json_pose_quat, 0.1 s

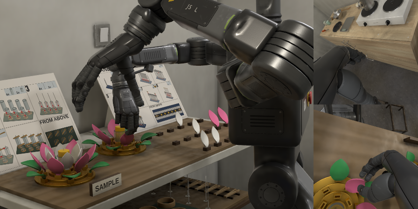R 473 -186 107, 25 -29 -92, -62 68 -38, 14, tips 15 32 124, 24 61 125, 6 61 126, -10 40 65, -21 39 59. L 243 424 316, 0 0 -100, -87 -50 0, 96, tips 15 12 123, 21 -106 124, 4 -106 125, -13 -107 122, -28 -104 102. Base. Camera -193 1332 504, 34 -92 -19, -94 -34 -3
{"right": {"position": [0.473, -0.186, 0.107], "rotation": [0.064, -0.353, 0.915, -0.185], "gripper": 0.014, "thumb": [0.015, 0.032, 0.124], "index": [0.024, 0.061, 0.125], "middle": [0.006, 0.061, 0.126], "ring": [-0.010, 0.040, 0.065], "little": [-0.021, 0.039, 0.059]}, "left": {"position": [0.243, 0.424, 0.316], "rotation": [0.000, -0.865, 0.501, 0.000], "gripper": 0.096, "thumb": [0.015, 0.012, 0.123], "index": [0.021, -0.106, 0.124], "middle": [0.004, -0.106, 0.125], "ring": [-0.013, -0.107, 0.122], "little": [-0.028, -0.104, 0.102]}, "base": [0.000, 0.000, 0.000]}

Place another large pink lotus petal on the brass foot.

{"right": {"position": [0.464, -0.194, 0.123], "rotation": [0.056, -0.316, 0.928, -0.188], "middle": [0.006, 0.062, 0.126], "ring": [-0.010, 0.040, 0.066], "little": [-0.021, 0.039, 0.060]}, "left": {"position": [0.243, 0.425, 0.316], "rotation": [0.001, -0.865, 0.501, 0.000]}}
